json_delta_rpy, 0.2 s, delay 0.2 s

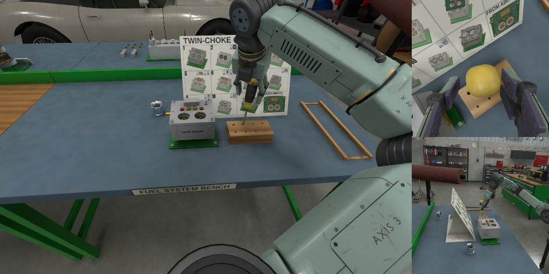R 745 -8 1024, 37 -11 -92, -29 -96 0, 58. Base. Head 13 45. Camera 235 18 1316, 69 15 -70, 22 -98 0

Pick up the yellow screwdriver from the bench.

{"arm": {"position": {"x": -0.2, "y": 0.1, "z": -5.8}, "rotation": {"roll": 2.9, "pitch": 10.0, "yaw": 0.3}}}
